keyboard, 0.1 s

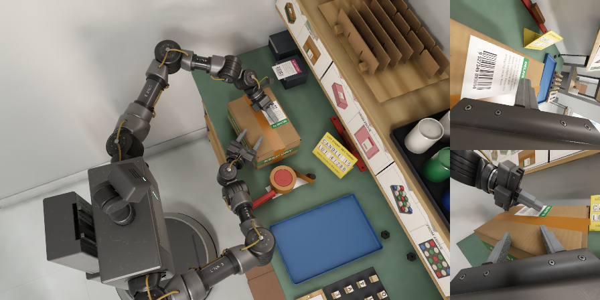R 75 1389 673, 49 16 86, 87 0 -50, 60. L 168 1377 740, 58 63 -51, 28 -74 -61, 0. Base. Camera 1535, -2 91 40, 100 3 0

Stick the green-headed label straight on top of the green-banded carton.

L> a3 f1 w7
